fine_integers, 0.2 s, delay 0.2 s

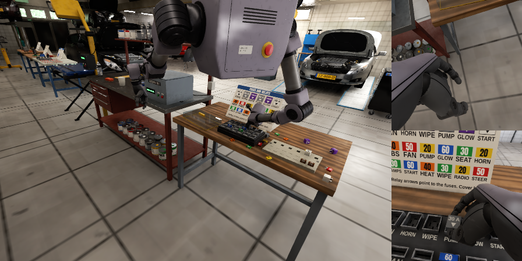R 351 -457 72, 49 16 -85, 19 -98 -8, 12, tips 15 28 124, 22 65 125, 5 45 63, -12 43 56, -28 40 51. L 598 258 217, -46 34 -82, -51 65 56, 24, tips 15 -20 124, 23 -73 125, 5 -44 74, -11 -40 66, -27 -38 59. Base. Camera -567 431 631, 80 -40 -46, -43 -90 4
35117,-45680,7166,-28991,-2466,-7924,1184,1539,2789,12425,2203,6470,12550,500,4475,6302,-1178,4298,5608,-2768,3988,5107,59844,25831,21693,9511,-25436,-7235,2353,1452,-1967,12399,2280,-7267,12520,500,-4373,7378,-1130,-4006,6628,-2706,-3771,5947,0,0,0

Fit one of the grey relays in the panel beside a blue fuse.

35036,-45650,7538,-29044,-2424,-7808,1429,1540,2559,12433,2221,6659,12469,500,4483,6304,-1169,4306,5610,-2747,3994,5100,59818,25901,21715,9512,-25433,-7243,2362,1439,-1948,12399,2262,-7285,12523,500,-4352,7454,-1129,-3985,6677,-2705,-3768,5882,-2,-2,-4
